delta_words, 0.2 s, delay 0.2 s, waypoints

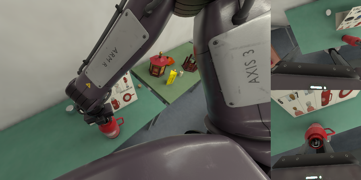R -154 465 160, 0 100 0, 93 0 37, 47. L -537 210 51, 0 100 0, 95 0 31, 110. Base. Head -18 52. Camera 679, 0 79 61, 100 0 0

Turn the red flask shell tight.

R right 1 down 5 cw 11 close 10 L right 0 tipaway 0 B500500500 E501500
